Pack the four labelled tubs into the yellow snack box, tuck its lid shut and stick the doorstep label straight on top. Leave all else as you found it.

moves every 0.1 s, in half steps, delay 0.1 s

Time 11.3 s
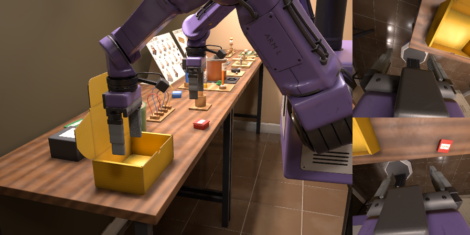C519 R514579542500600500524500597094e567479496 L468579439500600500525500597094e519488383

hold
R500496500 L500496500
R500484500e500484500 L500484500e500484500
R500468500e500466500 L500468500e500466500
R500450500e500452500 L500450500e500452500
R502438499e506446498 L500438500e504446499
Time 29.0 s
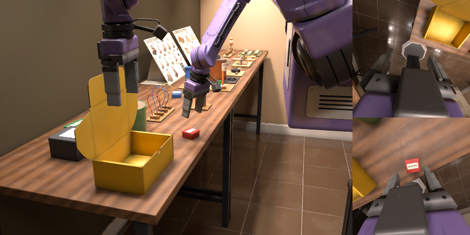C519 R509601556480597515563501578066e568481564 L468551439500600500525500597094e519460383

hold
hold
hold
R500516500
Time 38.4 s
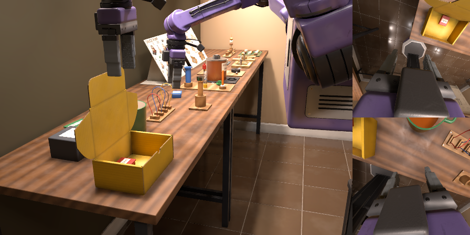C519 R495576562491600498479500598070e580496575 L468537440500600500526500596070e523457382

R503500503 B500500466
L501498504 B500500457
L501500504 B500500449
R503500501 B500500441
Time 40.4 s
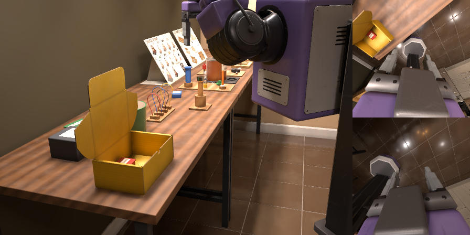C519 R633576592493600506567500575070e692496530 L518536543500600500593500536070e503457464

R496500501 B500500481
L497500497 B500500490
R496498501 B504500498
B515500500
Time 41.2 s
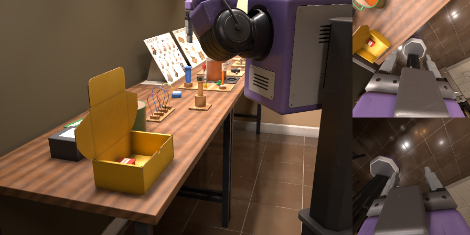C519 R632575606493600507569500572070e689496543 L516536560500600500595500532070e498457482

B563500500
B563500500
B561500500
B556500500
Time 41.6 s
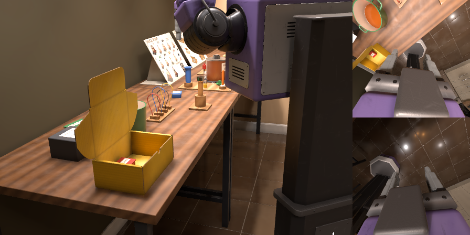C519 R624576628493600507569500572070e683496562 L508537583500600500595500532070e492457501

B547500500
B535500500
B523500500
hold
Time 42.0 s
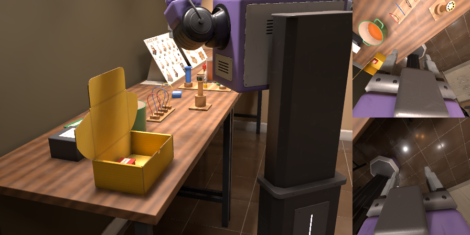C519 R618576647493600506569500572070e676496581 L502537602500600499595500532070e485457521

B501500503
B499500509
B500500516
B500500522
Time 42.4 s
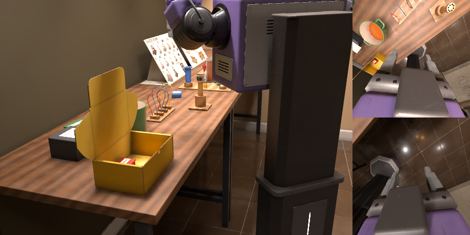C519 R616575647493600507568500573070e674496585 L501536600500600500594500534070e484457522

L493504505 B500500528
B500500533
R499498498 B500500539
B500500545
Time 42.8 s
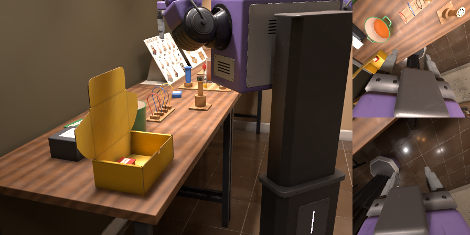C519 R600576651492600506560500580070e664496595 L490537592500600500590500543070e482457512

B500500550
R496500501 B500500555
B500500559
L499500498 B500500564
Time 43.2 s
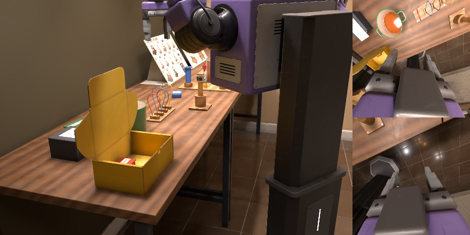C519 R575576654492600504547500589070e648496609 L476537578500600500582500557070e481457498

B500500568
B500500572
R499500498 B500500576
L499500498 B500500579
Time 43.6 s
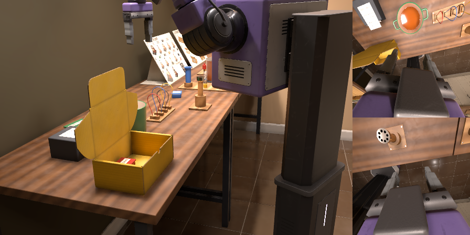C519 R547575651491600503530500596070e630495619 L464537558500600500570500571070e482457483

B500500581
B500500583
L499498498 B500500585
R499498498 B500500586
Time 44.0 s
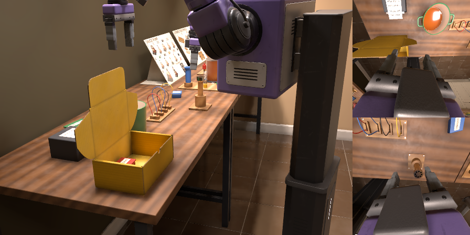C519 R511576641491600501506500600070e600495629 L452537530500600500551500586070e489457462

B500500586
B500500587
B500500587
L502500499 B500500587
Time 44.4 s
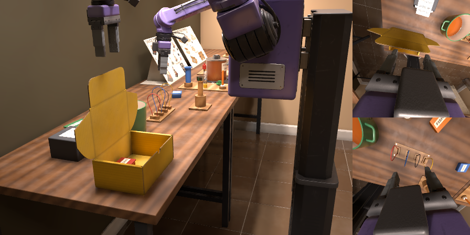C519 R477576620491600498480500598070e566495631 L448536498500600500527500596070e501457442

B500500586
B500500584
B500500582
B500500580
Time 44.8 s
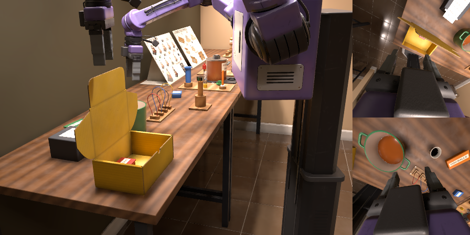C519 R450576592492600496456500590070e532495625 L453537467500600500502500600070e518457425

B500500577
B500500573
R503500501 B500500570
B500500566
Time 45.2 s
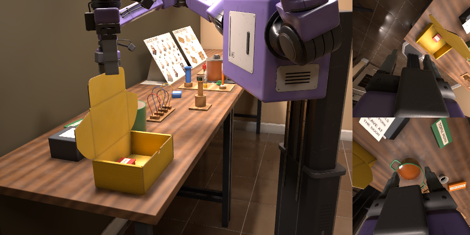C519 R430576558493600494435500576070e499495609 L465537438500600500477500597070e541457413

B500500562
B500500557
B500500552
B500500547
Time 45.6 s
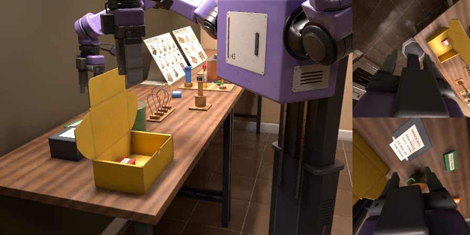C519 R423576533494600493423500564070e481495594 L477537420500600500461500592070e556457409

R501500502 L499500503 B500500541
B500500536
B500500530
R499500503 B500500524
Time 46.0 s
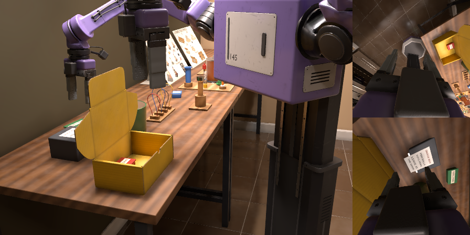C519 R420576516495600492416500555070e471495584 L486537410500600500451500587070e566457408

B500500517
R500498504 L499500503 B500500511
B500500505
R501500502
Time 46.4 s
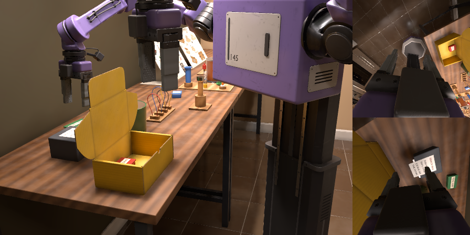C519 R419575510495600492414500552070e469496580 L489537407500600500448500585070e570457407

hold
hold
hold
R497504510
R491508527
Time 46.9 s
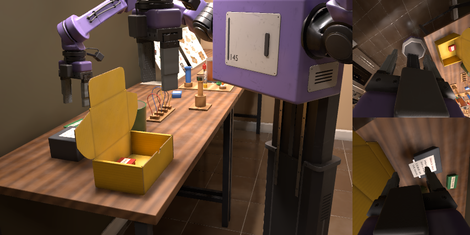C519 R419576511495600492414500552070e468496580 L489537407500600500448500585070e570457407

R483518554
R475528579
R470536598
R466538608e529562557
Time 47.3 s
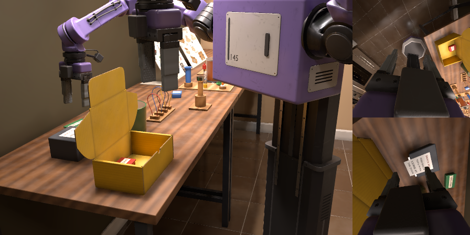C519 R416579520495600492414500552070e472501588 L489537407500600500448500585070e570457407

R465538613
R463540614
R463540614
R463542614
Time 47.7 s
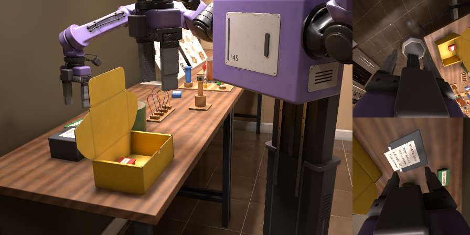C519 R411585537495599491414500551070e476510595 L489537407500600500448500585070e570457407

R463540614
R463540614
R463540614
R463538614
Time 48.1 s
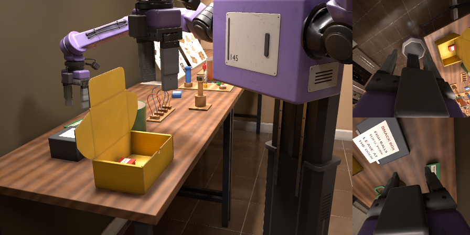C519 R405592557495599491414500551070e480518599 L489537407500600500448500585070e570457407

R466536608
R466532599
R473526578
R480516553
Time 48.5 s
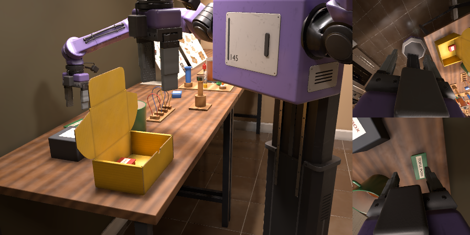C519 R399599576496600491414501551070e479518599 L489537407500600500448500585070e570457407

R490508528
hold
hold
R500500500
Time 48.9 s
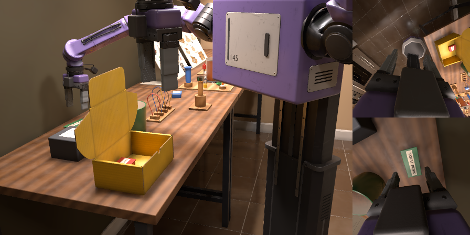C519 R397601583495600491414500552070e477516597 L489537407500600500448500585070e570457407

hold
R500502500
R500516500500498500500
R498534501500494500500
R498558501500492500500
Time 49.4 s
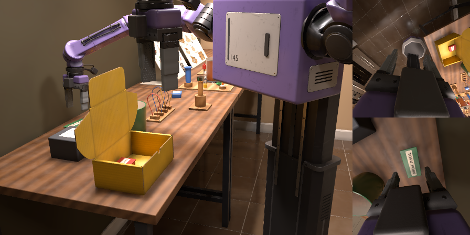C519 R396603583495600492414500551070e476516595 L489537407500600500448500585070e570457408

R496578501500492500500
R498584501500494500500
R498580501500496500497
R500560500
